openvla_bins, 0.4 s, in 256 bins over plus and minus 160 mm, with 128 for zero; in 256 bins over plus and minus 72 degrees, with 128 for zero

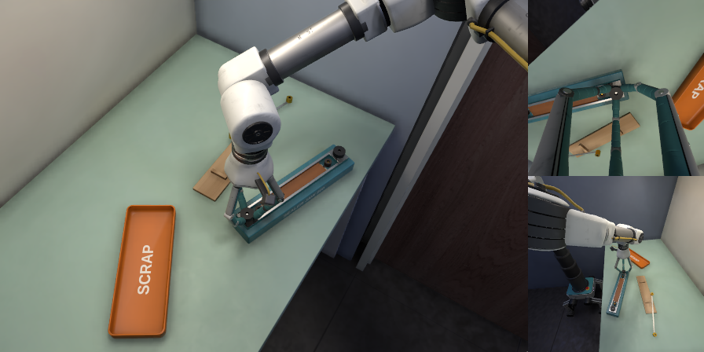R -33 75 955, -5 57 82, -99 -11 2, 21, tips 0 -17 199, 15 8 199, -15 8 199. Base. Camera 881, 5 -57 -82

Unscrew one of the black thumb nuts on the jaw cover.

128 128 128 128 129 129 32 128 113 132 147 137 135 108 139 136 128 128 128
